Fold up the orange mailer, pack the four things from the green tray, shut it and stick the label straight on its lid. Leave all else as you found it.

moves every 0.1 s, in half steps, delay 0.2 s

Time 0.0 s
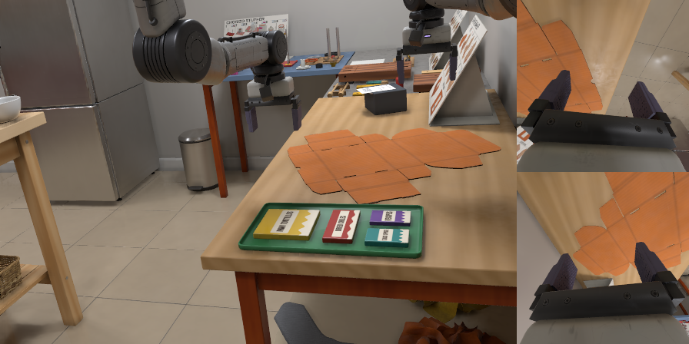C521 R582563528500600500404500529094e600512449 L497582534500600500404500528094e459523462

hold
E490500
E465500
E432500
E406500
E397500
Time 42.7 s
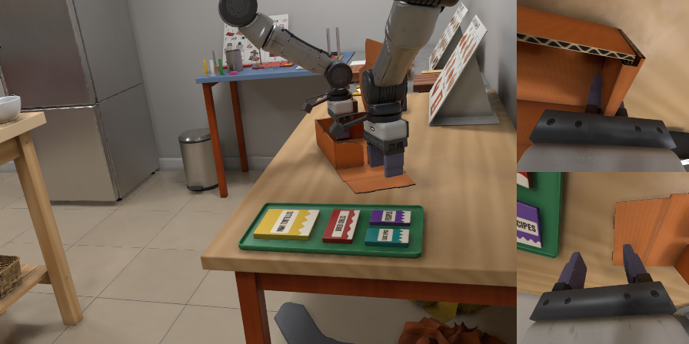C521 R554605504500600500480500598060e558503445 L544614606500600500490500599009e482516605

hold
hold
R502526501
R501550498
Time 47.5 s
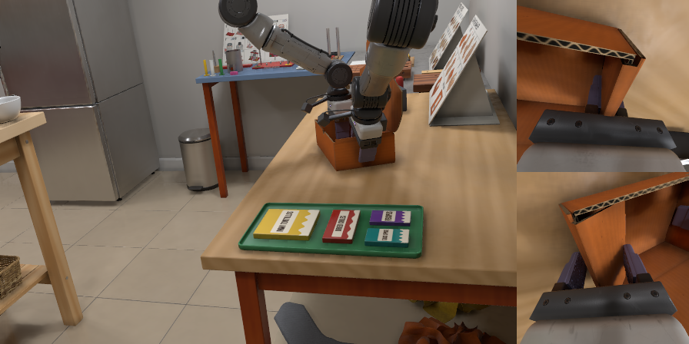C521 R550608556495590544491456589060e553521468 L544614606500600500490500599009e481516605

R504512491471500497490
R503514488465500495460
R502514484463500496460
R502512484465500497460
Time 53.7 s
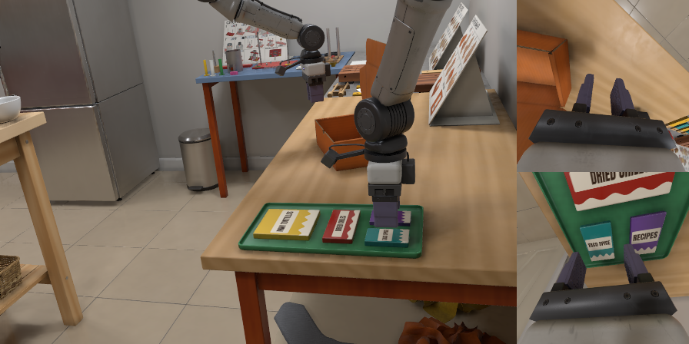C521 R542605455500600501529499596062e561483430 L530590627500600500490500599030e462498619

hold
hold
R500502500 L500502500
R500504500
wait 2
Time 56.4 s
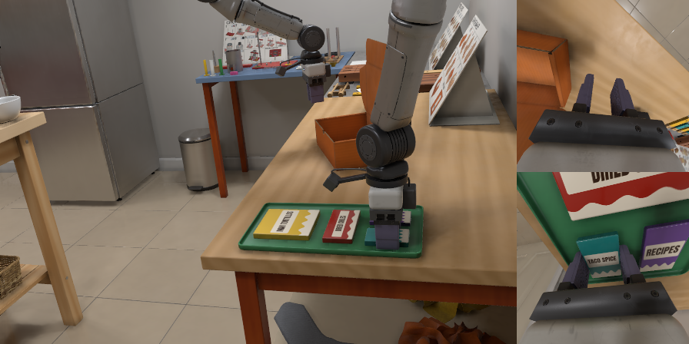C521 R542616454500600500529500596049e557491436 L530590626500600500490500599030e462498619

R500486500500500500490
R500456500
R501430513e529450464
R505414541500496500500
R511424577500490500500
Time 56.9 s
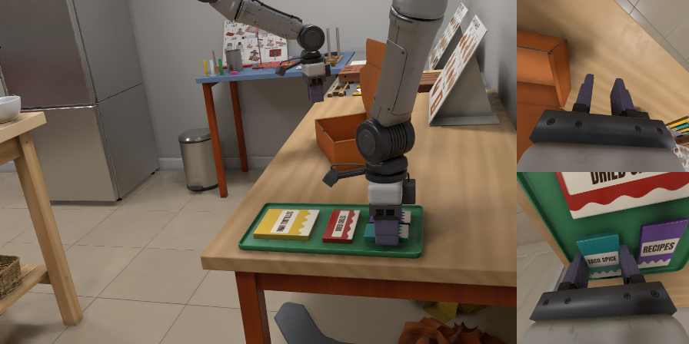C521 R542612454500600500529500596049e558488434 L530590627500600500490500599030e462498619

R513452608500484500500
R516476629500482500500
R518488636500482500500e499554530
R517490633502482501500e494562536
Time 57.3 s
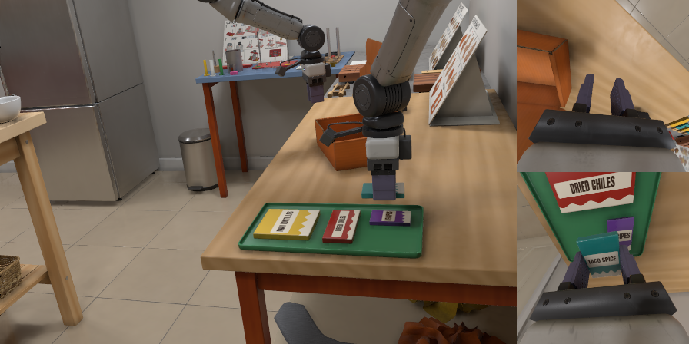C521 R544597468500600499523501597049e564482429 L530590626500600500490500599030e462498619

R517490631502482501500e487566544
R515490632500482500500e481570555
R509492635500484500500e476572566
R503494634500486500500e471574574
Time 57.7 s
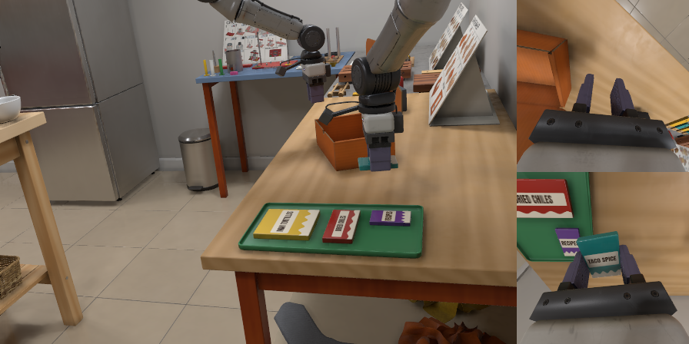C521 R547595496500600500510500600049e563495437 L530590626500600500490500599030e462498619

R498496632500490500500e467572584
R493498633500494500500e465568594
R489500633502494501500e467564601
R489500633502494501500e469558606
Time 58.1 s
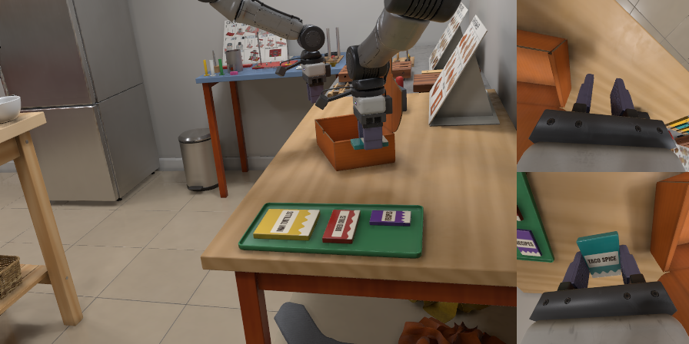C521 R548593525500600500499500600049e557511453 L530590626500600500490500599030e462498619

R489500631500494500500e473552614
R489500633500494500500e479544619
R487500632500494500500e484536623
R488500624500494500500e489526616
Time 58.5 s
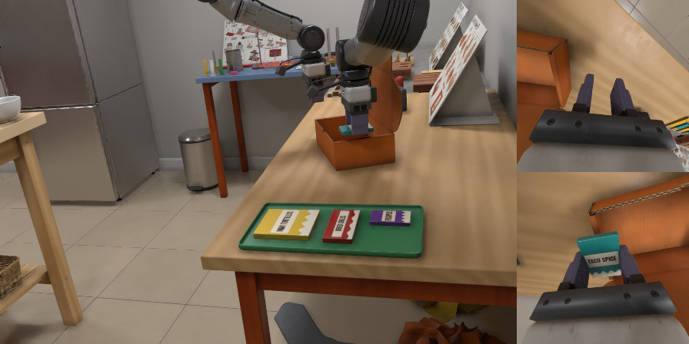C521 R546593553500600500495500600049e550523475 L530590626500600500490500599030e462498619

R489500610502494501500e491518604
R493498579502496501500e494510575
R497498535500498500500
R500500506
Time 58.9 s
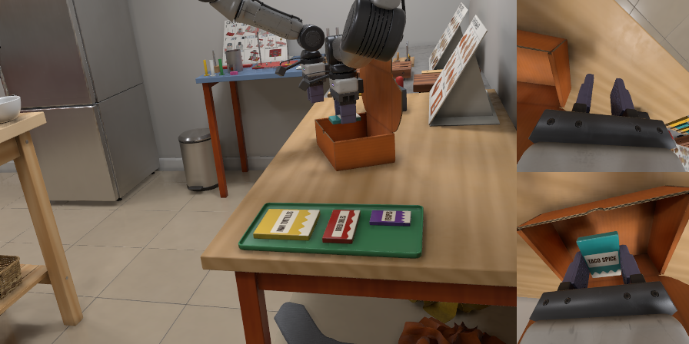C521 R543594580500600500490500600049e547529500 L530590627500600500490500599030e462498619

hold
hold
hold
hold
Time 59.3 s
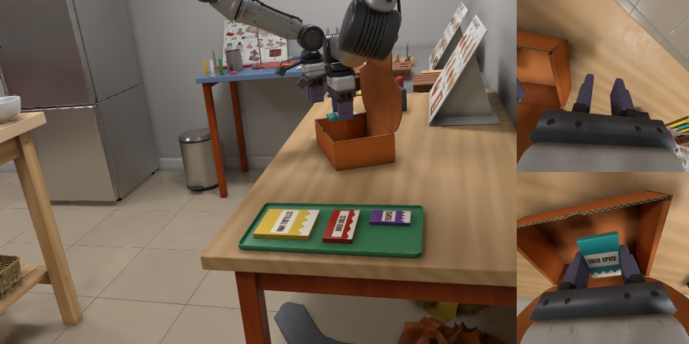C521 R543593585500600500489500599049e547530505 L530590626500600500490500599030e462498619

R499498497
hold
hold
hold
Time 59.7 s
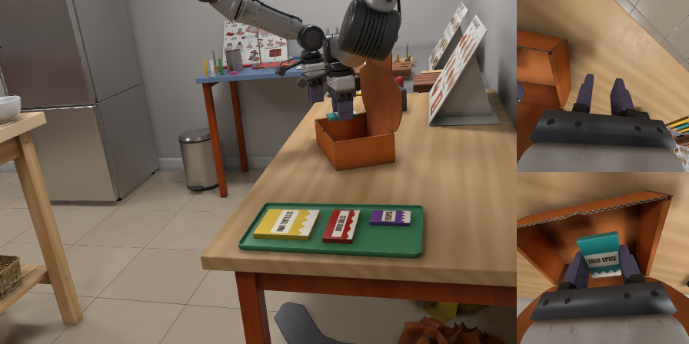C521 R543593584500600500489500599049e547530505 L530590626500600500490500599030e462498619

R500528500
R500556500
R502570501
R500572500
R500566500
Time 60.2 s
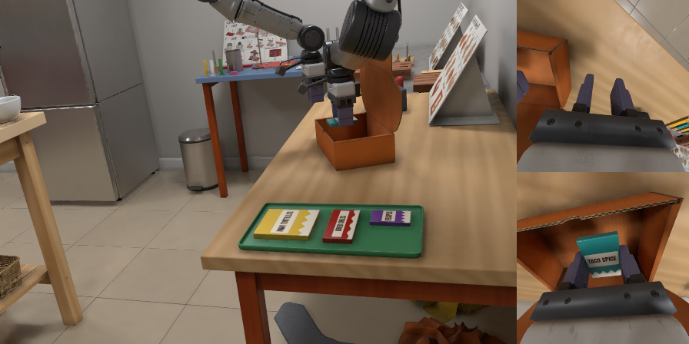C521 R543599584500600500489500599049e548530506 L530590626500600500490500599030e462498619

R500554500e517506522
R500536500
R502520501
R498508499
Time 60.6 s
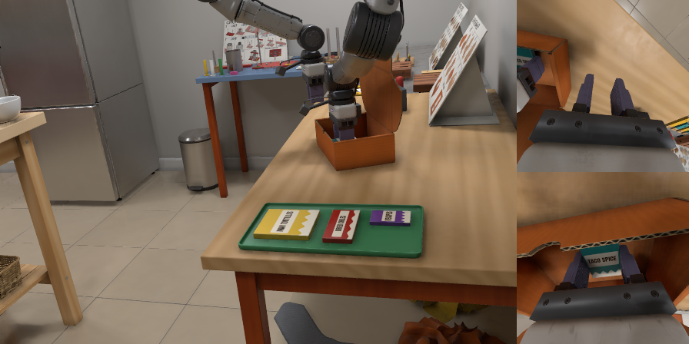C521 R543613584500600500489500599049e550531511 L530590626500600500490500599030e462498619

hold
R500500500
hold
R500500500500500500515
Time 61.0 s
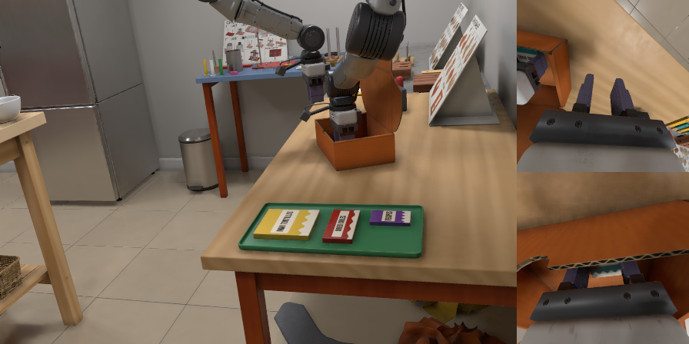C521 R543616584500600500489500599049e551532513 L530590626500600500490500599030e462498619

hold
hold
hold
hold
hold
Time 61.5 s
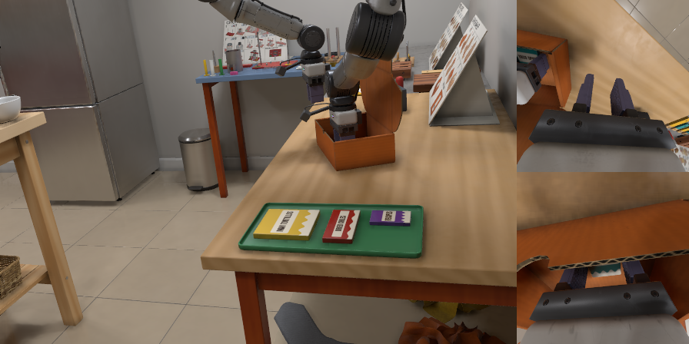C521 R543616584500600500489500599060e551532513 L530590626500600500490500599030e462498619

R500492500
R500458500
R501420498
R501396481e483492446
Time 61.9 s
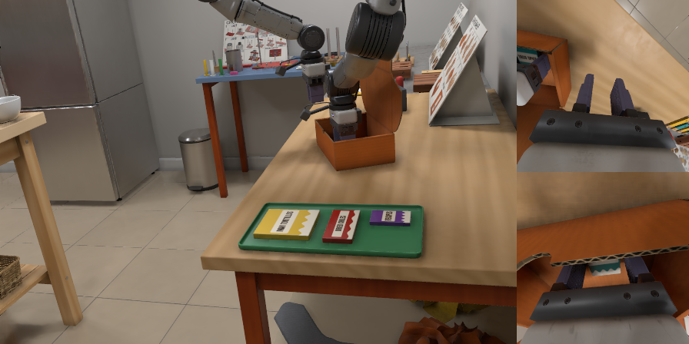C521 R543614584500600500489500599064e551532512 L530590627500600500490500599030e462498619

R503394458e485488428
R508424419500504500500e490482404
R510462386498508499500e500474384
R511490367498508499500e510468375
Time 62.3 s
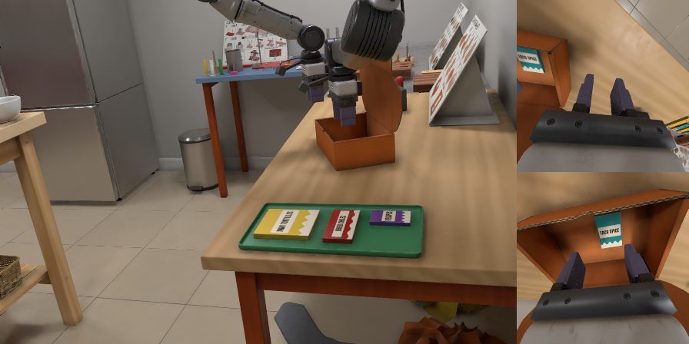C521 R543593579499600501490499599064e548530501 L530590627500600500490500599030e462498619

R512502365500508500500e518460378
R514506366501508498500e525454381
R514508366499508497500e529446387
R511508367498508499500e531442394
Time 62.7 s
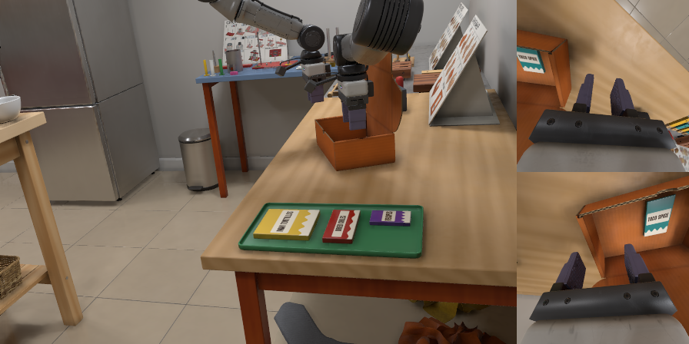C521 R546591551499600500496500600064e549523476 L530590627500600500490500599030e462498619

R509510366500508500500e534436402
R509512366500508500500e536432409
R507514367500512500500e534430419
R502516368500518500500e530432430
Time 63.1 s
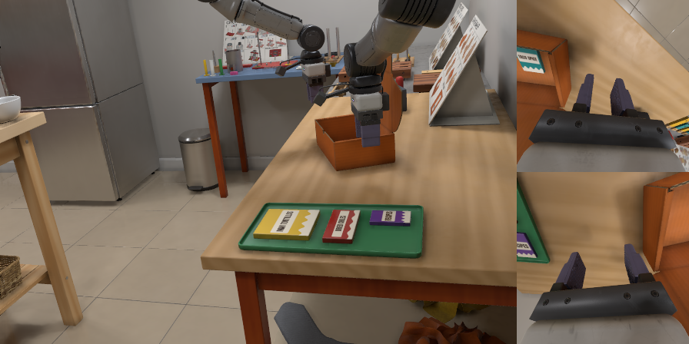C521 R548593522500600500502500600064e556511453 L530590626500600500490500599030e462498619

R498520368500522500500e525434441
R496524367500526500500e518438453
R496528374500528500500e509448465
R496538395498520499500e501472481
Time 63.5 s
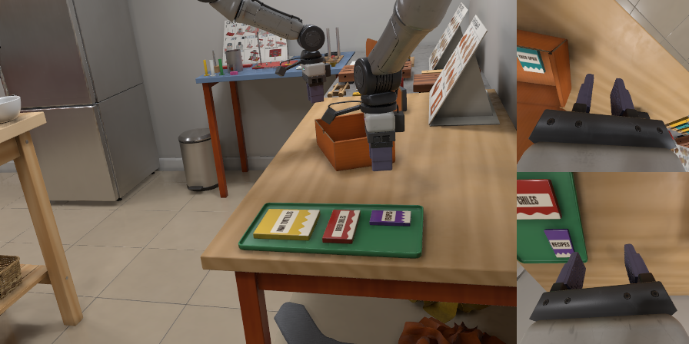C521 R549597494500600500516500599064e563496438 L530590626500600500490500599030e462498619

R497546426498512499500
R498532463500506500500
hold
R501500498
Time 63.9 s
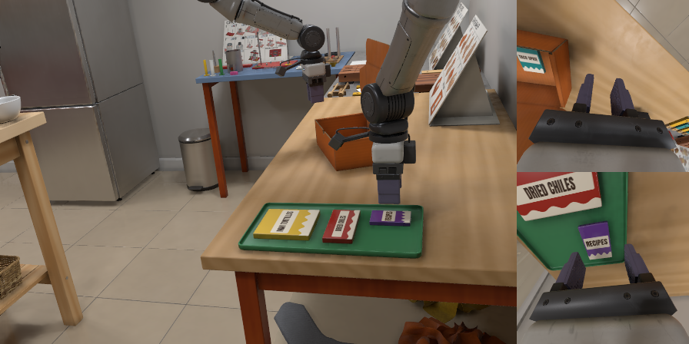C521 R548605474500600500529500596064e563490433 L530590626500600500490500599030e462498619

hold
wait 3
R501500503
hold
hold
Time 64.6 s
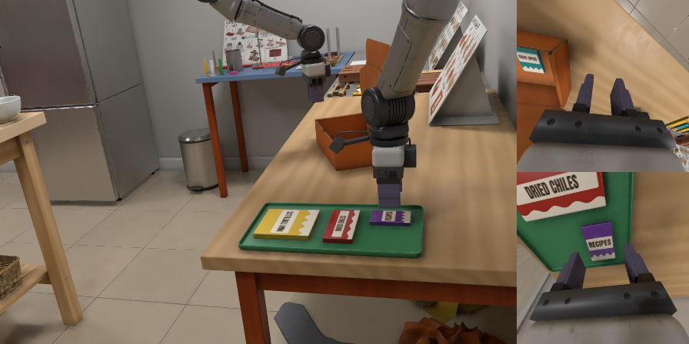C521 R548605474500600500529500596064e563490433 L530590626500600500490500599030e462498619

hold
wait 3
R498520493500502500500
R496538488
R497544492
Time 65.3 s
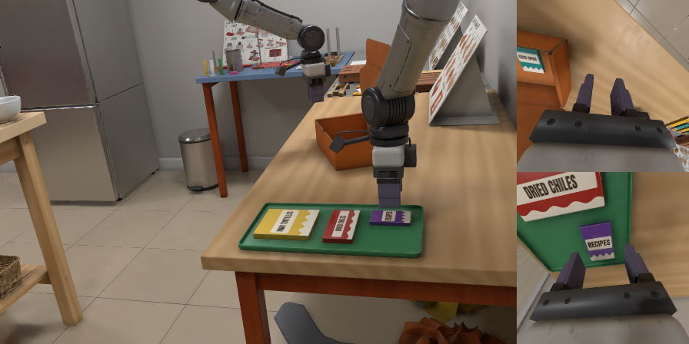C521 R548606474500600500529500596064e563490433 L530590626500600500490500599030e462498619

R499538497
R502528501
R500518500
hold
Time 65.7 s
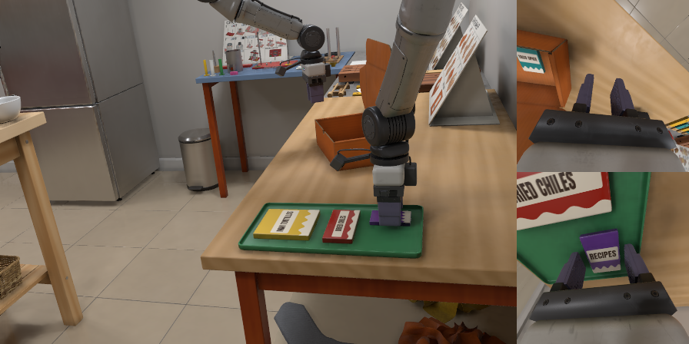C521 R547614472500600500530500595064e560495437 L530590627500600500490500599030e462498619

hold
R500500500
hold
R500500500500500500460
R500500500500500500460
R500500500500500500460
hold
R500500500500500500460
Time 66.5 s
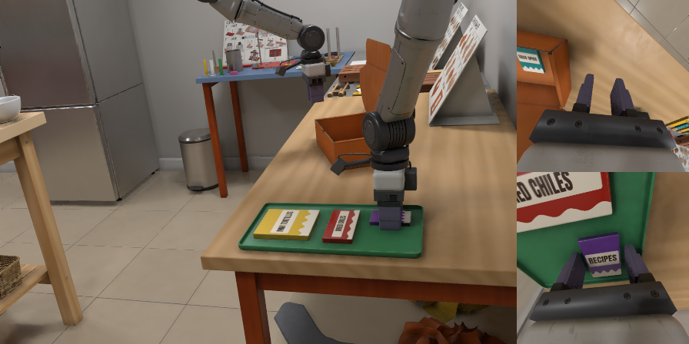C521 R547616472500600500530500595064e560497438 L530590626500600500490500599030e462498619

R500500500500500500460
R500496500500500500490
R500474500500500500490
R500446504500500500490e517464472
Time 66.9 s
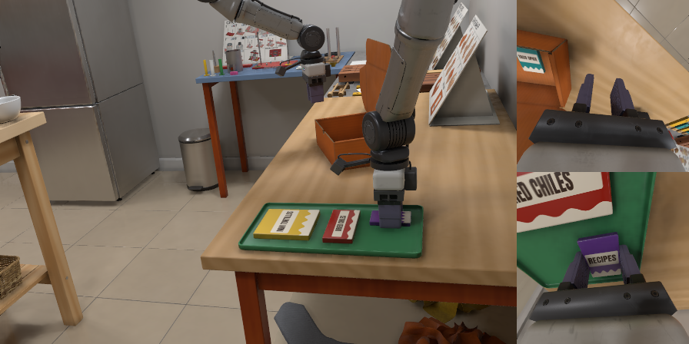C521 R547616472500600500530500595049e560496438 L530590626500600500490500599030e462498619

R501422520e521456468
R503414546500494500500e519462473
R502432582500484500500e509494495
R504460609500474500500e499530519
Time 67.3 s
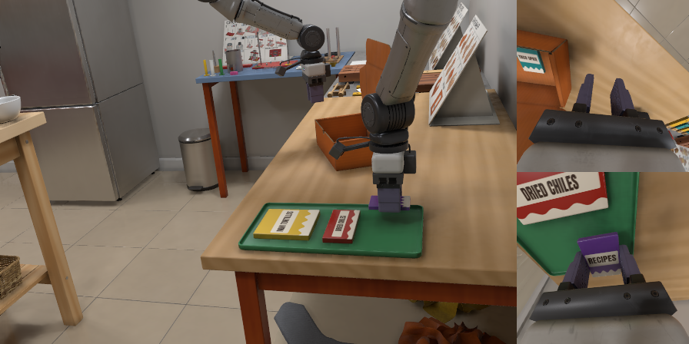C521 R548606474500600500530500596049e563490434 L530590626500600500490500599030e462498619

R507480625500472500500e490554537 L499500502
R506484627500474500500e484564547
R502488626500478500500e478568556
R499490624502480501500e474568565
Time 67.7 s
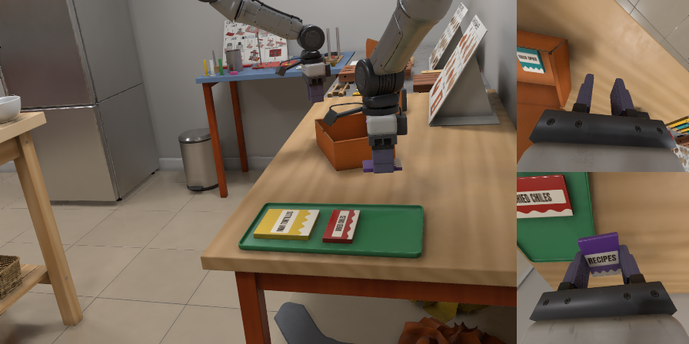C521 R548595495500600499514501599049e563494436 L530590626500600500490500599030e462498619

R496494625502486501500e470568576
R494496624500490500500e467566584
R492500626500492500500e468564593
R490500625500492500500e472558599
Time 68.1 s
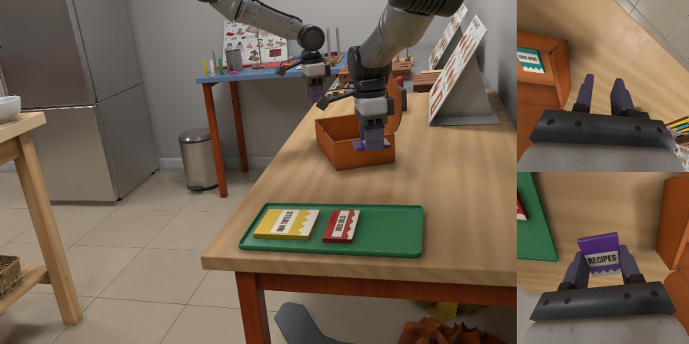C521 R548593521500600500500500600049e558509450 L530590626500600500490500599030e462498619

R490500625500492500500e474552604
R489500622500492500500e478546605
R489500611502494501500e483538599
R492500591502494501500e489528582
